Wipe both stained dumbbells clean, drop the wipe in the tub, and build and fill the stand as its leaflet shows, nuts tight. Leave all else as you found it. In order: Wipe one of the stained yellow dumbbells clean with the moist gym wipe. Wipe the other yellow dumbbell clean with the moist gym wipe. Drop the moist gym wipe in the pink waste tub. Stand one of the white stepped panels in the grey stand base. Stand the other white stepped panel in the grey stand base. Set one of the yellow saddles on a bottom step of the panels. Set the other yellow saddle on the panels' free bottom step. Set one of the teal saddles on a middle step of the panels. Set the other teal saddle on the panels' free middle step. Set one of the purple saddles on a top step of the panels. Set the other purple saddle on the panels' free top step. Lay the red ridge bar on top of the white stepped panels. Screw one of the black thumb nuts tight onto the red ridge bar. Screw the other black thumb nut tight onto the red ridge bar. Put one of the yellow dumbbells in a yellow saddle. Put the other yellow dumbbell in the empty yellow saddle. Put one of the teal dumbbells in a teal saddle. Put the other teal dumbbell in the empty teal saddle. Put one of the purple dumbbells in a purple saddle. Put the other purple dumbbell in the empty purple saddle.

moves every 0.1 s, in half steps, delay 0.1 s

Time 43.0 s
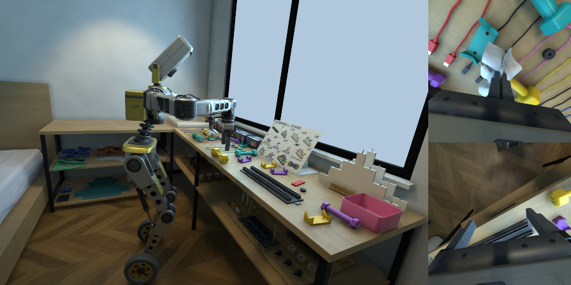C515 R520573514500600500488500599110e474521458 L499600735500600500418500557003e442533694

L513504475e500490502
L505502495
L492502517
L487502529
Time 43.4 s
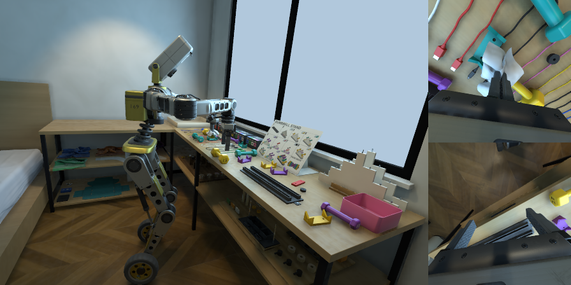C515 R520573514500600500488500599110e474521458 L501601732500600500418500557003e441531694

L489504525
L500502504
L508502485
L513504475
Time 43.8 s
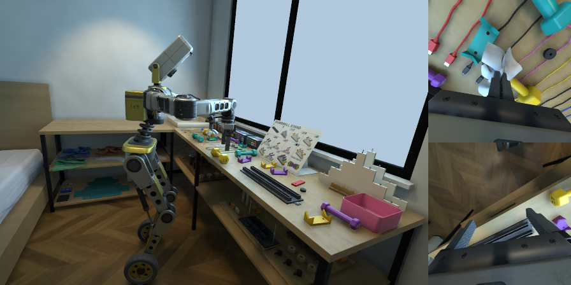C515 R520573514500600500488500599110e474521458 L500600735500600500418500557003e443531694

L513504475
L505502495
L494502517
L489504527
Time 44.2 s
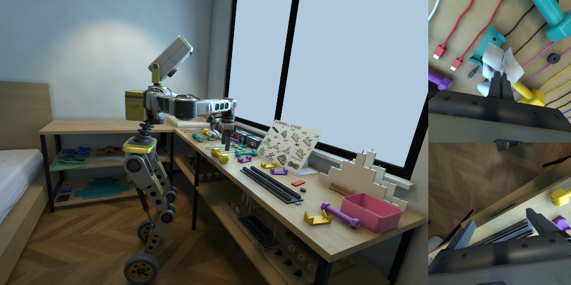C515 R520573514500600500488500599110e474521458 L502600732500600500418500557003e442531694

L489502525
L497502506
L508504485
L513504473
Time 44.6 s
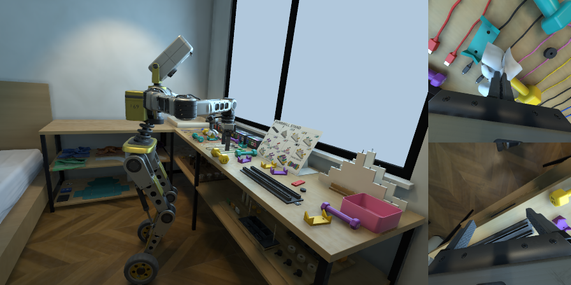C515 R520573514500600500488500599110e474521458 L500601736500600500418500557003e444532693

L513502475
L504502496
L494504517
L487504527
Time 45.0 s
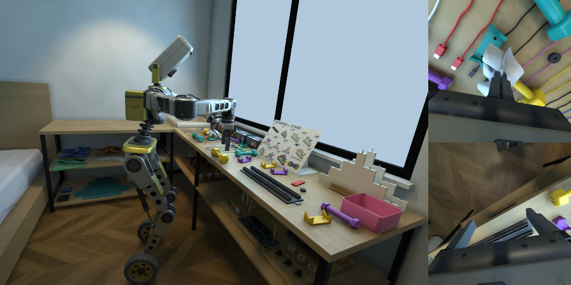C515 R520573514500600500488500599110e474521458 L502600732500600500418500557003e443531694

L487502529
L492502517
L497502506
hold
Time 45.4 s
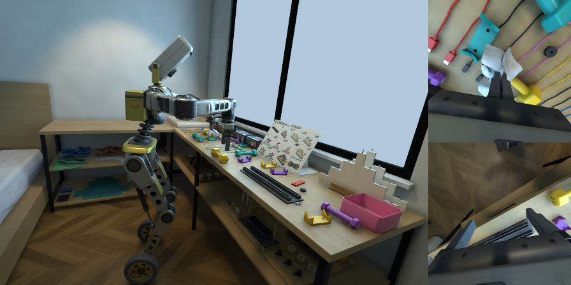C515 R520573514500600500488500599110e474521458 L500601737500600500418500557003e445532693

hold
hold
hold
L500486500
L500468500
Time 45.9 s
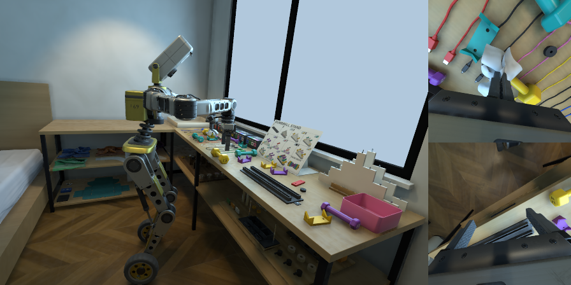C515 R520573514500600500488500599110e474521458 L500600737500600500418500557003e445532693

L500444500
L500426500
L502428496500502500500
L508440487
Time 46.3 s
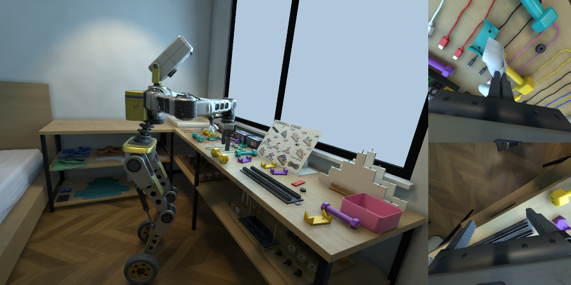C515 R520573514500600500488500599110e474521458 L500587737500600500418500557003e442527694

L517456476500504500500
L524468463500506500500
L537480444500508500500
L546486431500510500500
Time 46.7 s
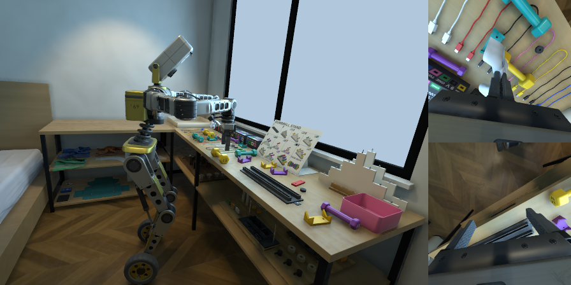C515 R520573514500600500488500599110e474521458 L504578730500600501420500560003e441524695

L551490423500512500500
L551490421500512500500
L549488423498510500500
L544488431498510500500
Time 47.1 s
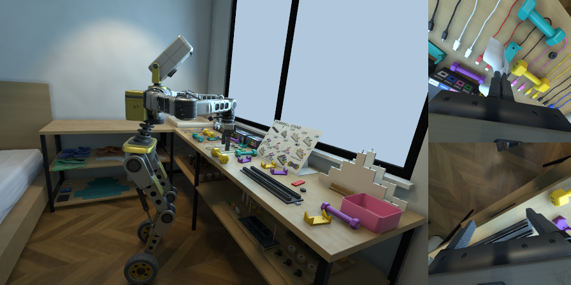C515 R520573514500600500488500599110e474521458 L516575713500600501425500567003e445523693

L535492446500508500500
L522496464500504500500
L510498483
hold
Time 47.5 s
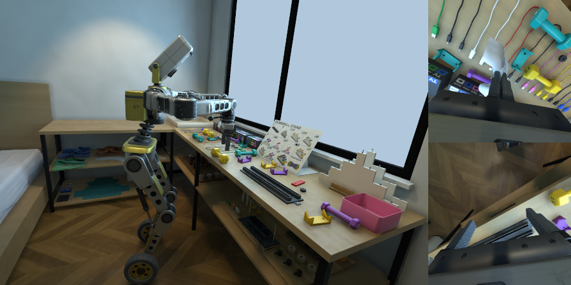C515 R520573514500600500488500599110e474521458 L522574703500600500429500570003e451523690

L500500500500502500500
hold
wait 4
B500500499
B500500494
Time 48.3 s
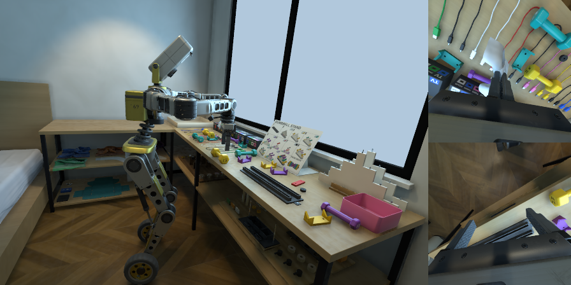C515 R520573514500600500488500599110e474521458 L522574703500600500429500571003e451523690

B500500486
B500500479
R500500498 L502500498 B500500472
B500500465
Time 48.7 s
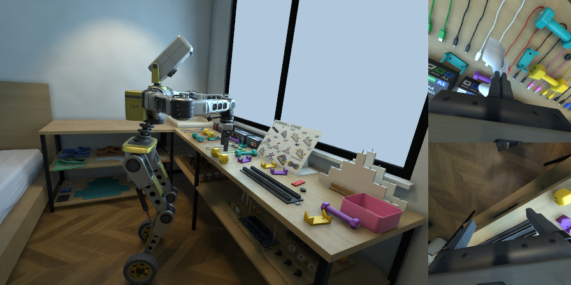C515 R518573510500600500492500600110e470521456 L527574698500600500432500573003e456523688

B500500458
L500500498 B500500451
B500500445
R498500498 B500500440
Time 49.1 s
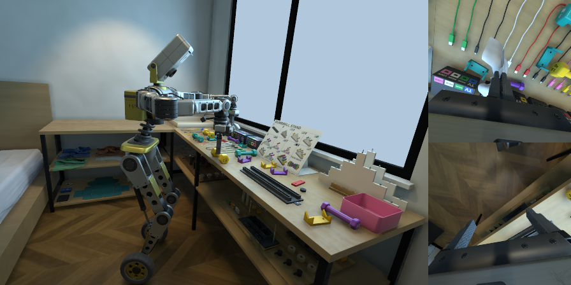C515 R509573496500600500505500600110e455521449 L543574682500600500442500581003e471523681

B500500436
B500500432
L502500500 B500500428
B500500424
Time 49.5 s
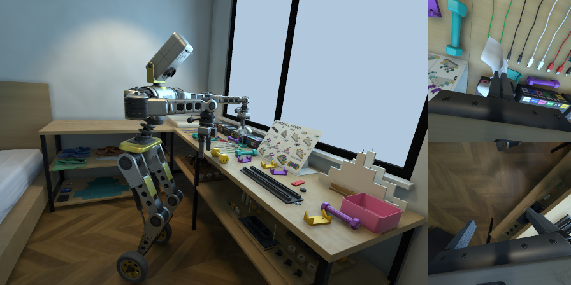C515 R492573478500600500524500597110e430521442 L562574653500600500459500591003e492523667

L499498498 B500500422
B500500420
L500500500 B500500419
B500500418
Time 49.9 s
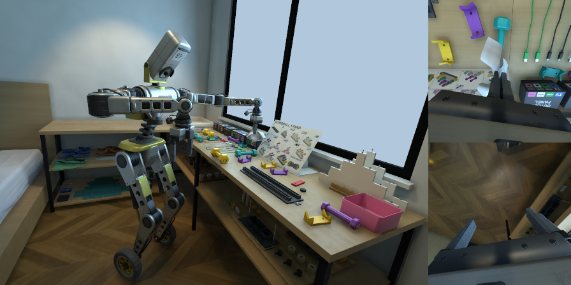C515 R468573460500600500547500588110e399521440 L578574613500600500482500598003e513523643

B500500418
B500500419
B500500422
B500500424
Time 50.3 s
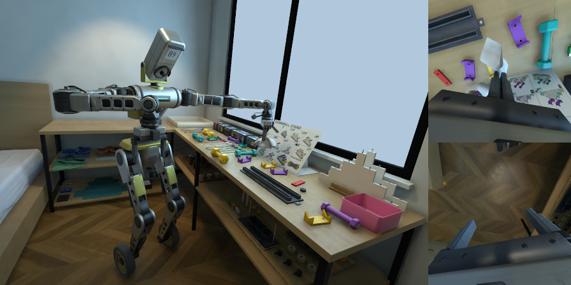C515 R438573448500600500568500574110e366521447 L584574568500600500507500600003e528523614

B500500426
B500500430
B500500434
B500500439
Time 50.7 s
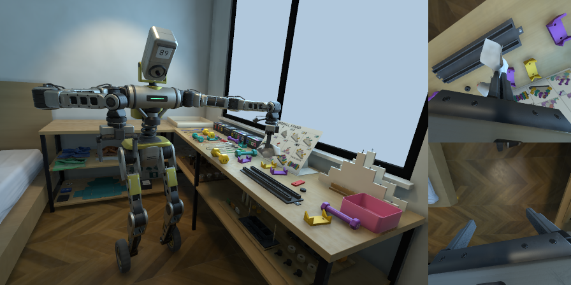C515 R410573444500600500583500556110e339521459 L579574528500600500530500595003e535523586

B500500444
B500500450
L501500503 B500500456
R502500501 B500500463
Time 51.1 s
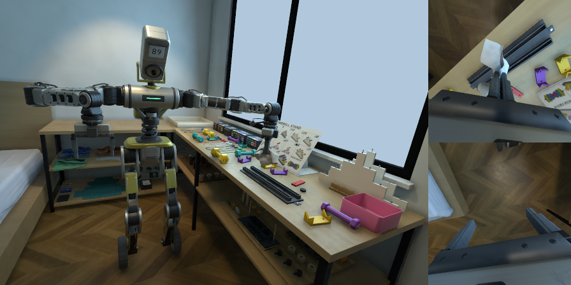C515 R388573446500600500591500541110e321521473 L569574499500600500546500589003e536523563

B500500469
B500500476
B500500484
R503500499 L501500503 B500500492
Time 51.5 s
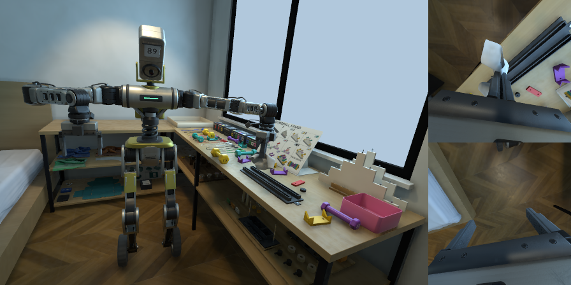C515 R376573449500600500595500531110e312521482 L561574483500600500555500584003e535523550

hold
hold
hold
hold
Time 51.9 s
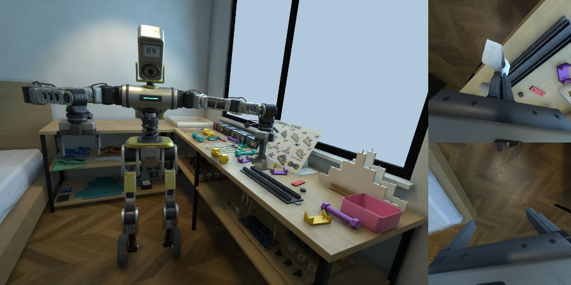C515 R375573449500600500595500530110e311521483 L560574482500600500556500583003e535523549

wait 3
B502500501
B508500504
B515500507
B523500510
